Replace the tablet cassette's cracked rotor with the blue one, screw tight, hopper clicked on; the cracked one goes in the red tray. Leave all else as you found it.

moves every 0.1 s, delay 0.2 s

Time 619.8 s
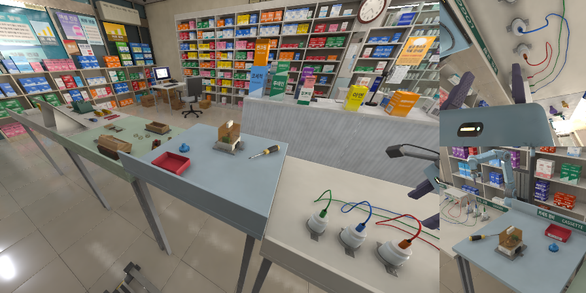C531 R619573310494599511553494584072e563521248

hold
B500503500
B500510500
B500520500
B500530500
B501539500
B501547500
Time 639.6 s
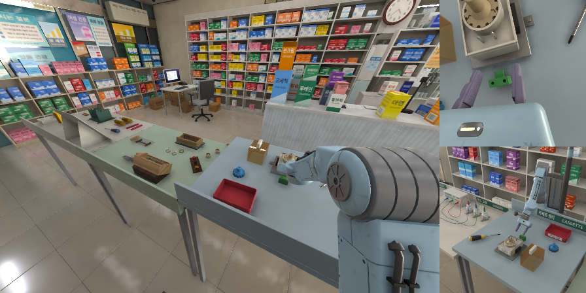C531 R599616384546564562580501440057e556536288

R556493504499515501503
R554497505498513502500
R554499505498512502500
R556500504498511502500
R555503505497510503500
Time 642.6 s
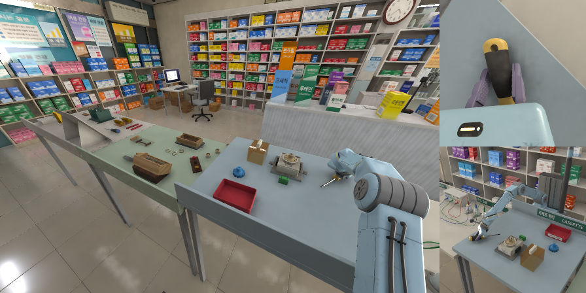C531 R666633391558577528544500410037e599569308

hold
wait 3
R501500500
hold
hold
hold
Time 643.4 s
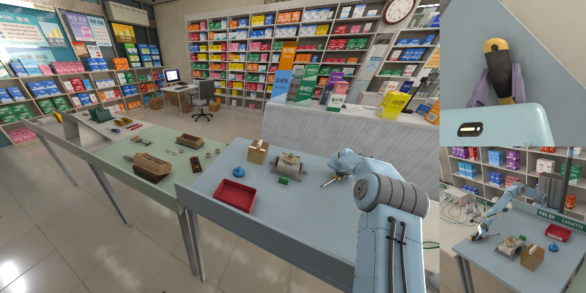C531 R666633391558577528544500410036e599570308

R500494500
R500489500
R500483499
R499478500501499500500
R494468503508495499500
R488457506516490497500
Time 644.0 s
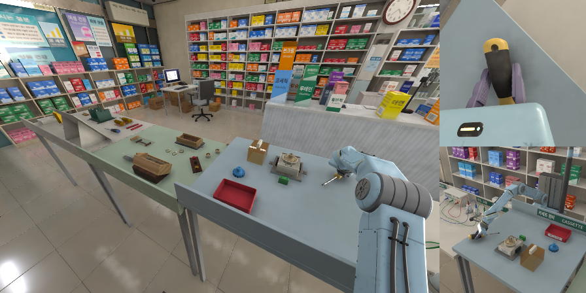C531 R666626391558576529544501410036e599567306

R482450508521487495500
R479451510521486493500
R481462509517489493500
R485473506512492495500
R487480506510493495500
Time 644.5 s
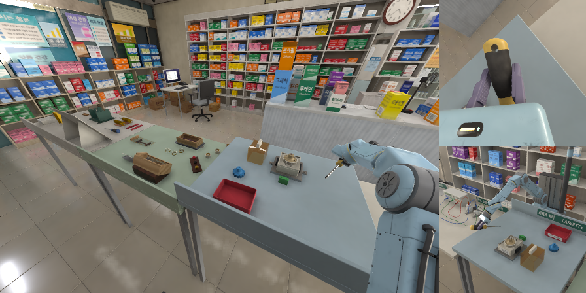C531 R657602396555555563563523426036e591550295

R488481506510493495500
R485479506510493495500
R485479506510494494500
R484479507510494493500
R483479508510493492500
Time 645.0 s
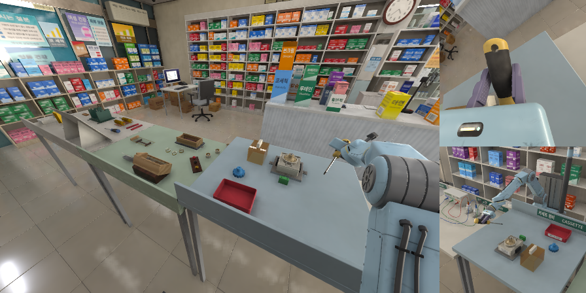C531 R650593398550539577573529438036e576546298

R484478506511493492500
R479475507513492491500
R470470512517490488500e480503505
R462465514521488484500e482504506
R456463515524487482500
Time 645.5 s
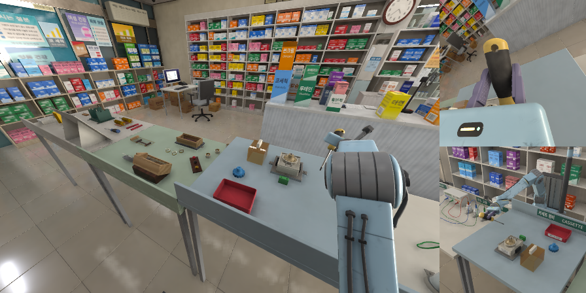C531 R638578403541508591587527459036e562547302

R452465515526487482500
R448469516527488482500
R448477516526489483500
R453487514523491487500
R464497510518493491500
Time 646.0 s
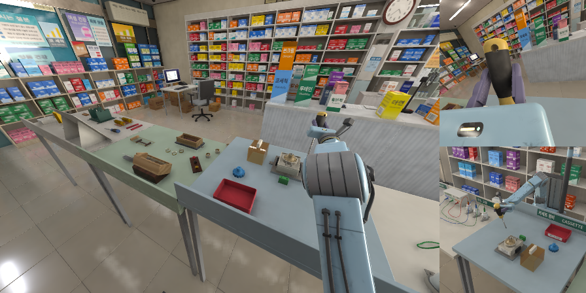C531 R612560412514456589599507488036e556553308

R482505505509496495500
R496508502
R500506500
R500504500
R500502500
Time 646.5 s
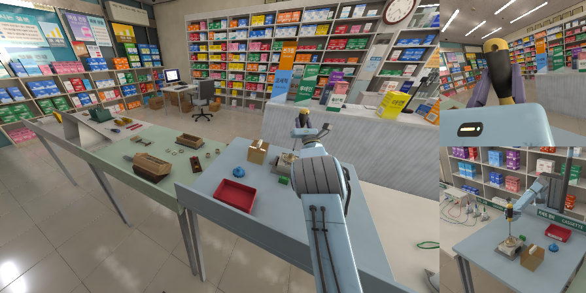C531 R602562414504441581600500495036e556558313

hold
hold
R500501499501506500500
R501501498501512500500
R500502498500518500500
